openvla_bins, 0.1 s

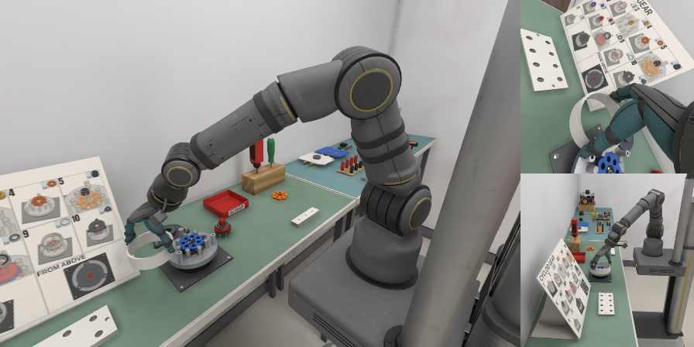R -236 153 522, 2 92 40, -96 -9 27, 81, tips 13 -12 102, 18 90 104, 3 88 105. Base. Camera 453, -1 -92 -39

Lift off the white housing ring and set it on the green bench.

123 143 128 127 127 127 233 128 128 128 128 128 128 128 128 128 128 128 128
